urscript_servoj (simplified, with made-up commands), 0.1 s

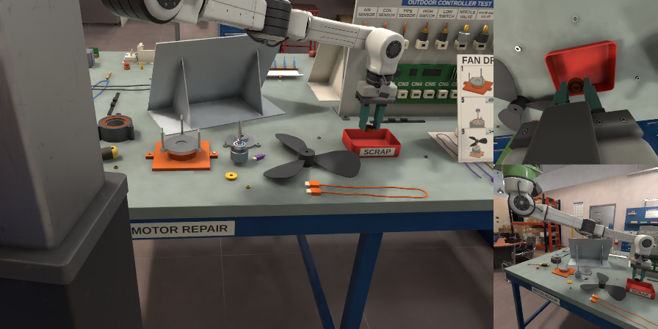R joints 26 73 87 36 -77 -78 -75, 756 -485 961, -1 0 -100, 22 -98 0, 31. Torso joints 566. Base. Camera -401 -248 1479, 86 8 -51, 11 -99 4
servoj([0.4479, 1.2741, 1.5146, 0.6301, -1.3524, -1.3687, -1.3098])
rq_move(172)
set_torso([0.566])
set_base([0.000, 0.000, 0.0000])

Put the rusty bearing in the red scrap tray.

servoj([0.4599, 1.2645, 1.5108, 0.6075, -1.3461, -1.3539, -1.3006])
rq_move(255)
set_base([0.000, 0.000, 0.0001])
